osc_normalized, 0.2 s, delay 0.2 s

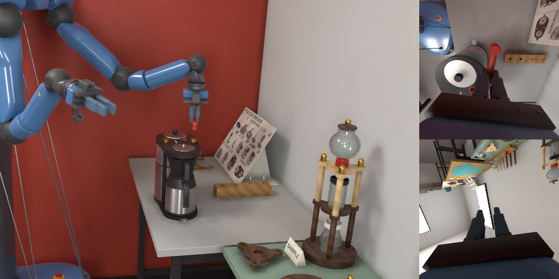R 508 -463 469, 85 -49 -21, 50 87 0, 23. L 668 131 313, 1 1 -100, 98 22 1, 11. Base. Camera 937 -1744 781, -10 96 -28, 99 13 7

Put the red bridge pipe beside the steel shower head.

[0.000, 0.000, 0.000, 0.000, 0.000, 0.000, 0.51, -0.024, -0.283, -0.009, 0.004, 0.003, -0.037, 1.00, 0.000, 0.000, 0.000]
